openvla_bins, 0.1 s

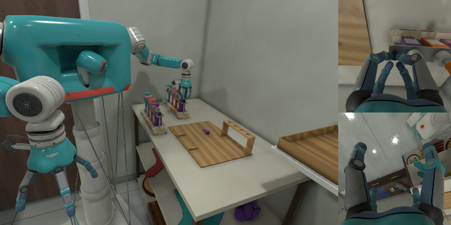R -241 170 409, -4 92 40, 75 -23 61, 126, tips 0 -73 123, 72 0 123, 0 72 123, -72 0 123. L 103 -101 1225, -4 92 40, -94 -17 30, 13, tips 0 13 123, 14 0 123, 0 -13 124, -14 0 123. Base. Camera 542, 4 -92 -40

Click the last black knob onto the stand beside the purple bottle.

128 128 128 128 128 128 255 128 128 128 128 128 128 128 128 128 128 128 128 128 128 128 128 128 128 6 128 128 128 127 128 128 128 129 128 129 128 128 128 128 128
